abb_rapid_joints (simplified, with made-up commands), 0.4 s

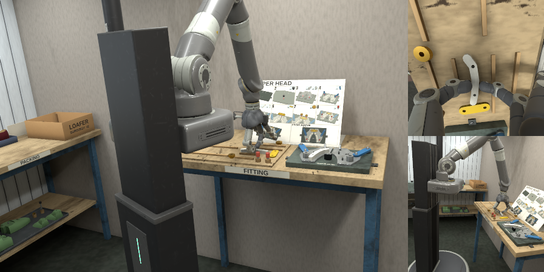R joints -22 44 1 114 -8 23 4, 515 188 23, 4 1 -100, 96 26 4, 13, tips 0 -20 158, 30 125 157, 0 17 160, -30 124 157. Torso joints 852. Base. Camera -561 -864 523, 59 76 -27, 77 -63 -9
MoveAbsJ [-22.0,43.9,0.7,114.1,-8.2,22.8,3.7], v10, fine, tool0;
g_MoveTo 13.1;
Set_thumb [0.0,-19.8,157.9];
Set_index [30.3,124.6,157.1];
Set_middle [0.0,16.6,159.9];
Set_ring [-30.3,124.4,157.2];
Set_torso [851.7];
Set_base [0.0,0.0,0.0];

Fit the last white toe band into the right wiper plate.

g_MoveTo 0.0;
Set_thumb [0.0,-18.3,157.2];
Set_index [30.3,124.3,157.1];
Set_middle [0.0,11.7,159.2];
Set_ring [-30.3,124.4,157.3];
